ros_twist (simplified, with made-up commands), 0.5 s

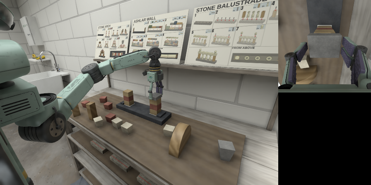R 774 -126 174, 0 1 -100, 100 -1 0, 80. Base. Camera 136 -551 498, 70 61 -37, 63 -77 -7

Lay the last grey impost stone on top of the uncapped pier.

twist: {linear: {x: -0.003, y: 0.003, z: 0.020}, angular: {x: 0.00, y: 0.00, z: 0.00}}
gripper: {position: 0.092}
cmd_vel: {linear: {x: 0.000, y: 0.000}, angular: {z: 0.000}}
